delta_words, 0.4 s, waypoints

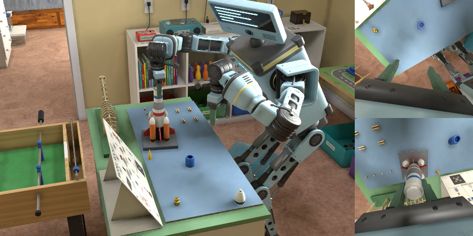R -91 823 1735, 0 100 0, 27 0 -96, 40. L 160 798 1448, 0 100 1, 51 -1 86, 75. Base. Camera 1096, 0 48 88, 100 0 0

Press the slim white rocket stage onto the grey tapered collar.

R up 6 tipaway 0 close 10 L up 1 B500500500
